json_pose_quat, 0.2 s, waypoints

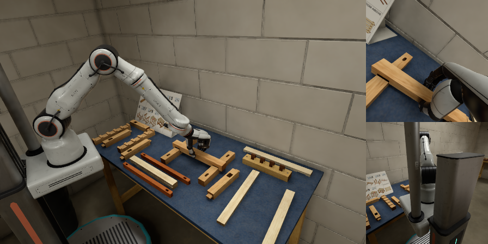R 662 -172 55, 0 1 -100, 98 22 0, 34, tips 22 39 176, 33 94 178, 9 94 177, -14 61 80, -31 59 72. Base. Camera 96 -1011 804, 45 76 -47, 83 -55 -10
{"arm": {"position": [0.662, -0.172, 0.055], "rotation": [0.004, -0.626, -0.780, -0.001], "gripper": 0.034, "thumb": [0.022, 0.039, 0.176], "index": [0.033, 0.094, 0.178], "middle": [0.009, 0.094, 0.177], "ring": [-0.014, 0.061, 0.080], "little": [-0.031, 0.059, 0.072]}, "base": [0.000, 0.000, 0.000]}

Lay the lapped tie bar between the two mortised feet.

{"arm": {"position": [0.662, -0.172, 0.051], "rotation": [-0.003, -0.625, -0.780, 0.000], "gripper": 0.019, "thumb": [0.025, 0.073, 0.165], "index": [0.032, 0.076, 0.172], "middle": [0.008, 0.079, 0.171], "ring": [-0.014, 0.062, 0.079]}}
